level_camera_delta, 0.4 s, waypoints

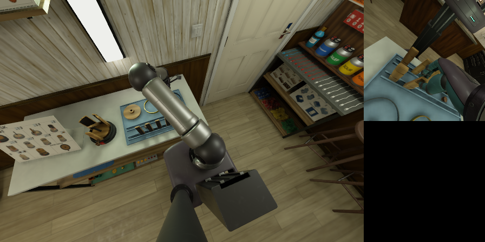R -69 760 490, -1 100 0, 35 0 -94, 7, tips 15 35 124, 24 56 126, 6 58 125, -10 41 58, -21 41 52. Base. Camera 918, 0 90 43, 100 0 0

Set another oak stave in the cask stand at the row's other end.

R477430473502532500493t502507498i499496499m500497499r500501499l500500500 B500500500
